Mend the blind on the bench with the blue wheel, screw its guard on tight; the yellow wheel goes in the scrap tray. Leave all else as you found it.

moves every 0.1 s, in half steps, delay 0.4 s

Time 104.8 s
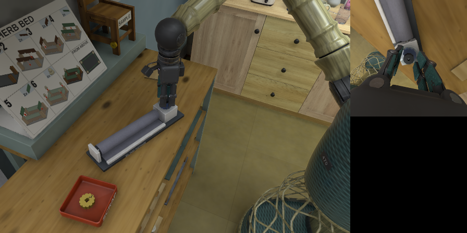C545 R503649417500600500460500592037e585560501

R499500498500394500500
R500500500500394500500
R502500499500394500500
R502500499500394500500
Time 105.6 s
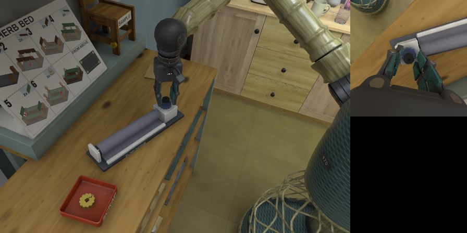C545 R503649417500600500409500458037e581575508

R501500497500392500500
R501500497500392500500
R501500497500394500500
R500502500500400500500
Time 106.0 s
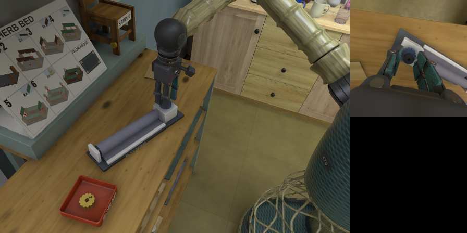C545 R503649417500600500466500406037e579581510

R500500500500410500500
R500500500500416500500e493528508
R500498500500440500500e494532510
R500500500500474500500
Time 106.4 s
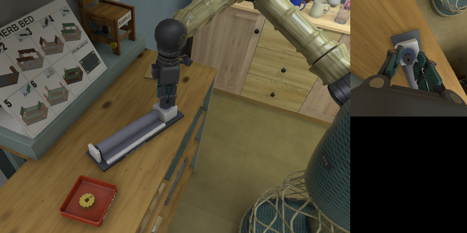C545 R503649417500600500542500409037e578585512

hold
R501500497500500500463
hold
hold
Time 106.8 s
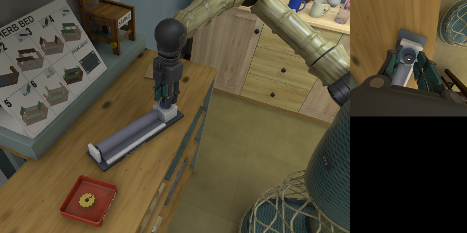C545 R503649417500600500576500435037e577591513

hold
hold
R500500500500528500500
R500500500500570500500
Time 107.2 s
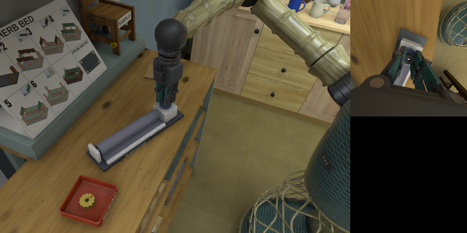C545 R503649417500600500576500435020e576590513

R500500500500598500500
R500500500500606500500
R500500500500606500500e504482495
R500500500500606500500
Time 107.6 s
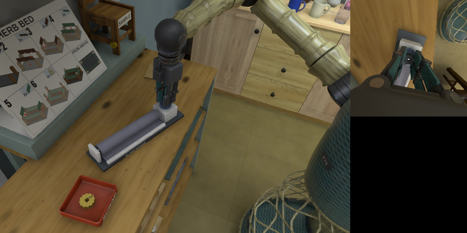C545 R503649417500600500559500419020e577589513

R500500500500608500500
R500500500500608500500
R500500500500606500500
R500500500500606500500
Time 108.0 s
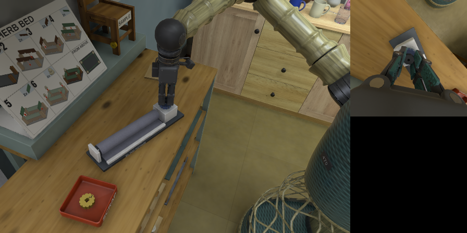C545 R503649417500600500484500401020e578585512

R500500500500606500500
R500500500500606500500
R500500500499608498500
R500500500499608498500e506478490
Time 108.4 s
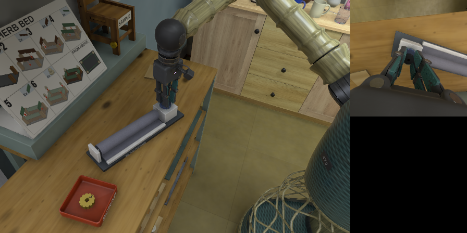C545 R503649417500600500418500442020e580579510

R500500500500606500500
R500500500500606500500
R500500500500606500500
R500500500499606498500
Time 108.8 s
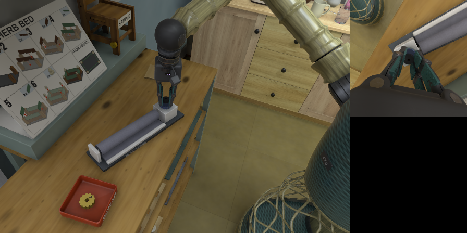C545 R503649417500600500402500518020e581573508

R500500500499606498500
R500500500500608500500
R500500500500610500500
R500500500499612498500
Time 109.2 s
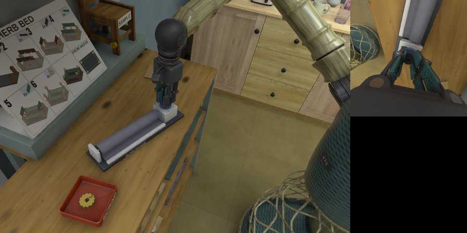C545 R503649417500600500443500582020e583566504

R500498500499612498500
R500500500500612500500
R500500500500612500500
R499500498502612499500
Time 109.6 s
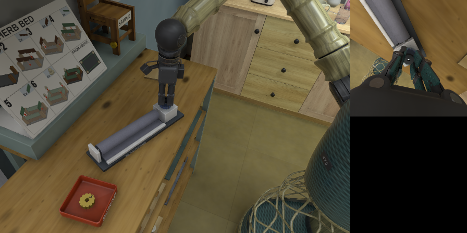C545 R503649417500600500521500598020e586557499

R499500498502612499500
R499498498502612499500
R499498498501612497500
R500498500501612497500
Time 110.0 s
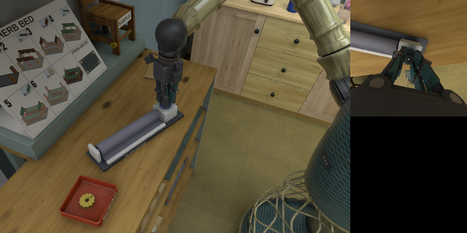C545 R503649417500600500586501550020e589547491

R499498498502610499500
R499498498502592499500
R499498498502568499500
R501500497502552499500e507472449
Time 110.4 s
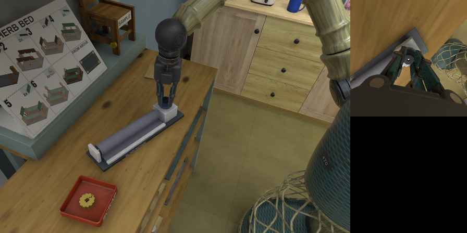C545 R503649418500600499595500470020e592536478

R501500497501548497500e512458410
R501500497499544498500e515450382
R501498497502526499500
hold
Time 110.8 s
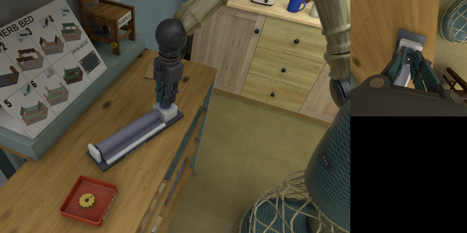C545 R503649418499600500565500424020e594529466

hold
R499498498500498500517
hold
hold
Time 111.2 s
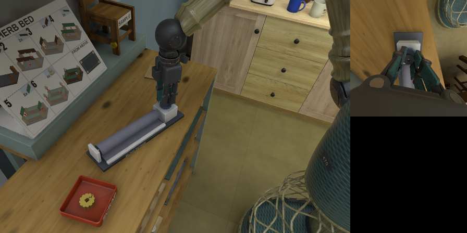C545 R503649418500600500547500412020e596522451

hold
R500500500500490500500
R500502500500450500500
R500502500500410500500
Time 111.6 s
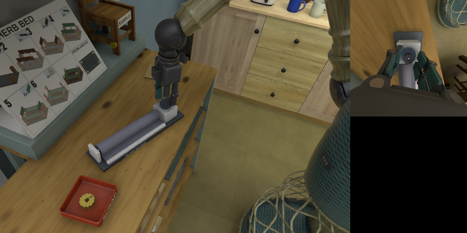C545 R503649417500600500548500412037e596522451

R501500502500392500500e489536582
R500500500501388502500
R501498497501388502500
R502500499500388500500
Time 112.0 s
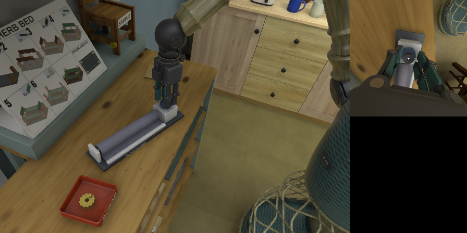C545 R503649417500600500575500434037e595526459

R501502502500388500500
R500500500500390500500
R499498498500390500500
R499500498500388500500
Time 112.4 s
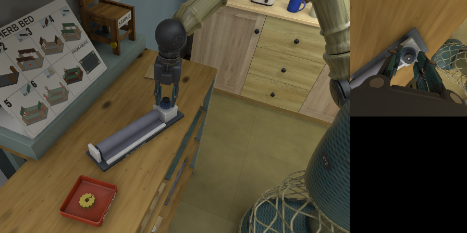C545 R503649417500600500599500511037e592535476

R500502500498388501500
R502500499498388501500
R502500499500390500500
R500500500500390500500
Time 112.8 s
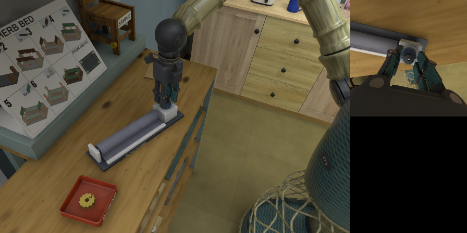C545 R503649417500600500559500581037e588546490

R499500498500388500500
R500500500500388500500
R500500500500392500500
R501500497500394500500
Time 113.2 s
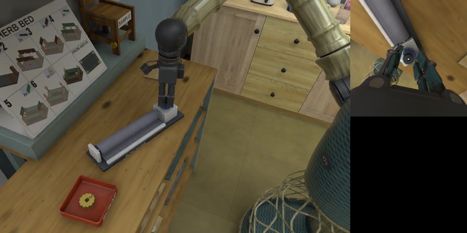C545 R503649417500600500480500598037e586557499

R501500497500394500500
R502502499500394500500
R500500500500394500500
R500500500500394500500
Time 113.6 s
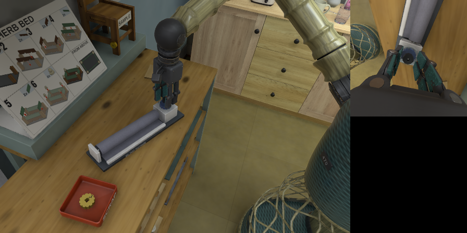C545 R503649417500600500415500553037e583566504

R500500500500392500500
R501500497500392500500
R501500497500394500500
R500500500500394500500
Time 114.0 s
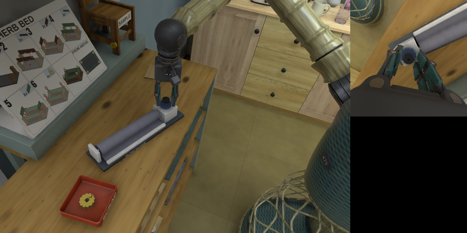C545 R503649417500600500403500477037e581573508

R500500500500394500500
R500500500500394500500
R501500497501394502500
R501500497500394500500
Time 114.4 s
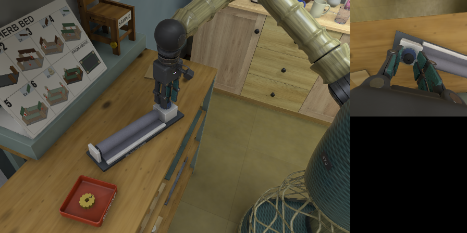C545 R503649417500600500448500415037e579579510

R502500499500398500500
R500498500500408500500
R500500500500418500500e493528508
R500500500500442500500e491534509
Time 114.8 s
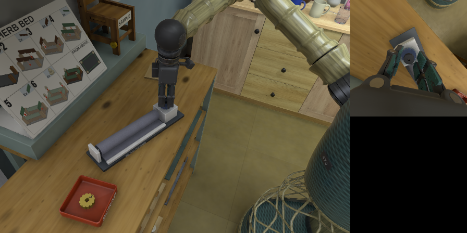C545 R503649417500600500524500403037e578584511

R500502500500472500500
hold
R501498497500500500463
hold
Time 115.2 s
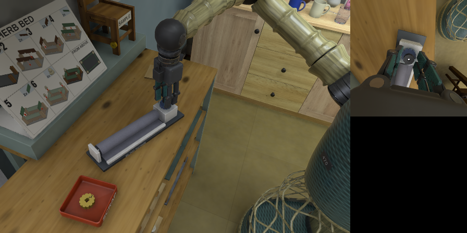C545 R503649417500600500574500433037e577590513

hold
hold
hold
R500500500500528500500
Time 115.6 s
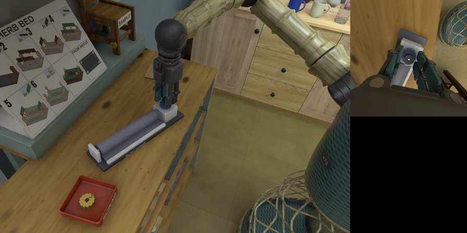C545 R503649417500600500576500435023e576591513

R500500500500570500500
R500500500500598500500
R500500500500606500500
R500500500500608500500
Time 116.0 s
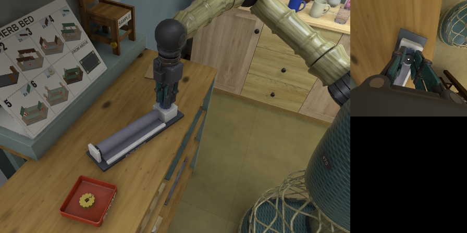C545 R503649417500600500571500429022e577590513

R500500500502608499500
R500500500502606499500e503482494
R500500500500606500500
R500500500500606500500
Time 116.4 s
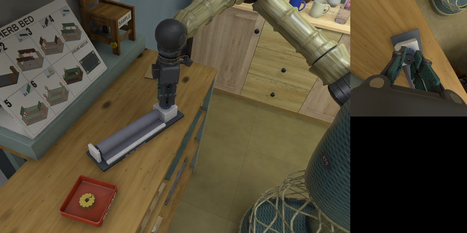C545 R503649417500600500503500400021e578585512

R500500500500606500500
R500500500500606500500
R500500500500606500500
R500500500499608498500
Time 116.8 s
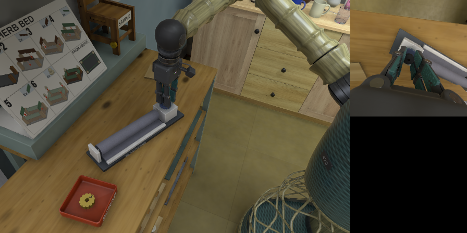C545 R503649417500600500431500427021e579581511

R500500500499608498500
R500500500500606500500
R500500500502606499500
R500500500502606499500
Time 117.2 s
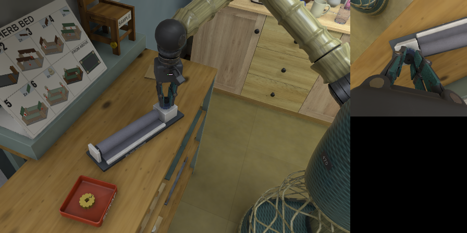C545 R503649417500600500400500498021e581575508

R500500500500606500500
R500500500500608500500
R500500500502608499500
R500500500502610499500
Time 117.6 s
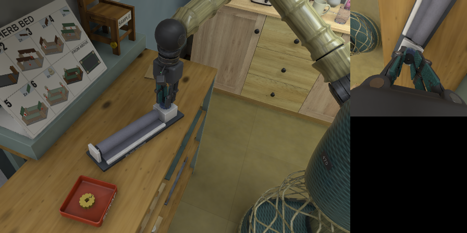C545 R503649417500600500428500569021e583568505

R500500500500612500500
R500500500500612500500
R500500500499612498500e510460468
R500500500499612498500
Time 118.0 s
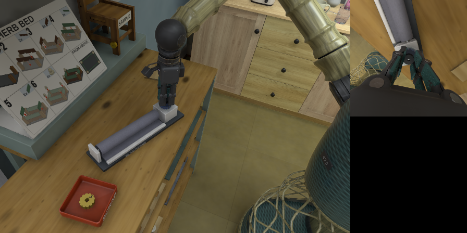C545 R503649417500600500500500600021e585559500

R500500500502612499500
R500500500502612499500
R500500500502612499500
R500500500501612497500
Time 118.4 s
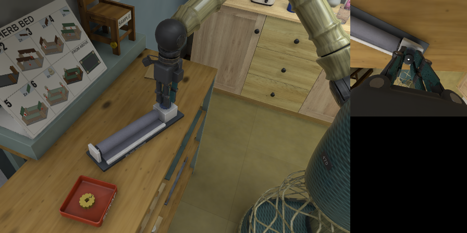C545 R503649417500600499574501567021e588550493

R500500500501610497500
R500500500501610497500
R500500500502594499500
R500500500504568498500
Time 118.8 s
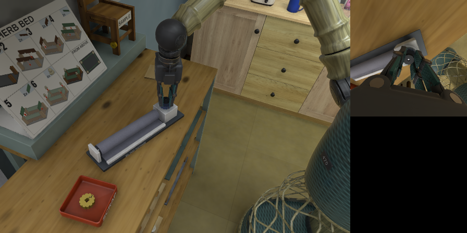C545 R503650417499600499600501490021e591539482

R499500498501552497500e506472443
R501500497501548497500e511456404
R501500497502544499500e514450380
R501500497502526499500e509468414
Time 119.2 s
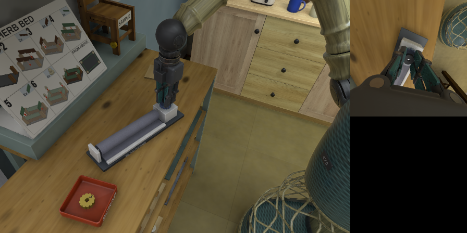C545 R503650418499600500571500430021e593530469

hold
R500500500
hold
R499500498502500499516
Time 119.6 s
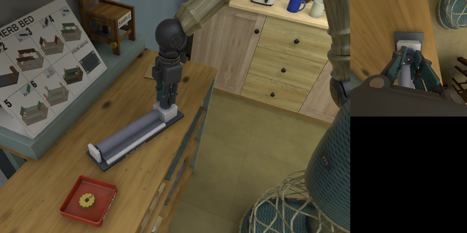C545 R503650418500600500547500412021e596522451

hold
hold
R502498499
R503500501500488500500
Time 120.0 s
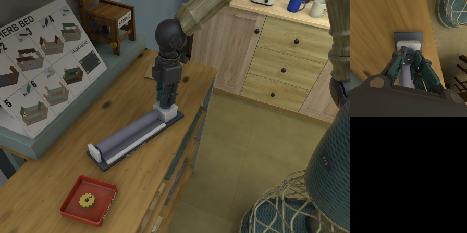C545 R503650418500600500547500412025e596522450

R502500499500448500500
R500500500500410500500
R498500501498392501500
R498500501498388501500
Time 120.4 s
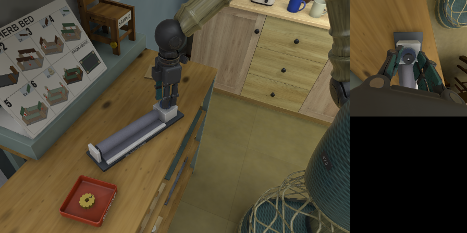C545 R503649417500600500550500413037e596522450

R500500500500388500500
R500500500501390502500
R502500499500390500500
R502500499500388500500
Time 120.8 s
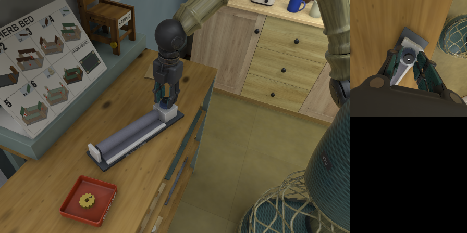C545 R503650418500600500595500470037e593530468

R499500498500388500500
R499500498498388501500
R500500500498390501500
R500500500500390500500
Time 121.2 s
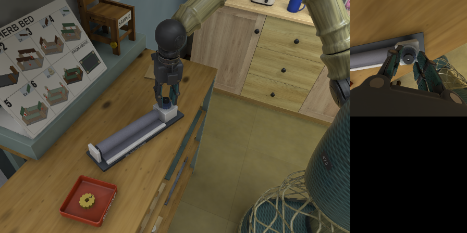C545 R503649417500600500587500550037e590541484

R502500499500388500500
R501500497500388500500
R500500500500388500500
R500500500500390500500
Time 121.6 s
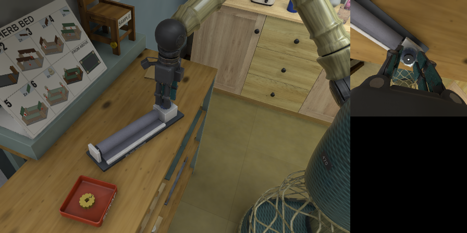C545 R503649417500600500522500598037e587552495

R500502500500392500500
R502500499500392500500
R499500498500394500500
R499500498500394500500
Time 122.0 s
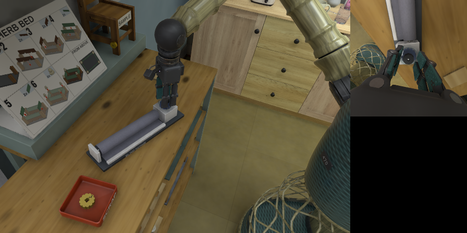C545 R503649417500600500443500582037e584562502

R501500497500394500500
R502500499500394500500
R500500500500394500500
R500500500500392500500
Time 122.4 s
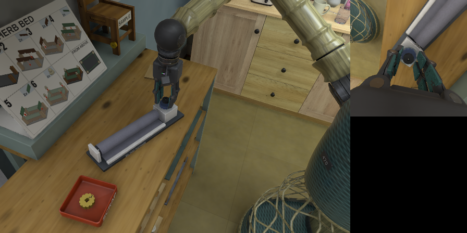C545 R503650417500600500401500516037e582570506

R500500500500394500500
R502500499500394500500
R501500497500394500500
R501500497500394500500
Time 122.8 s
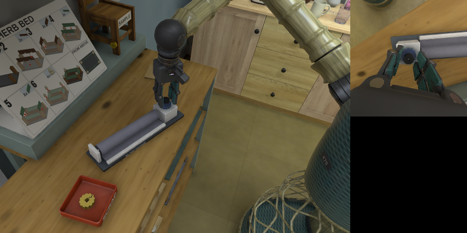C545 R503650417500600500419500441037e580576509

R499500498500394500500
R500500500500392500500
R500500500500398500500
R500498500500410500500
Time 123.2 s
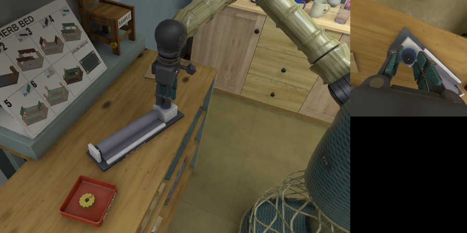C545 R503650417500600500485500401037e579582511

R502500499500418500500e493530508
R502500499500440500500e493532508
R500502500500472500500
hold
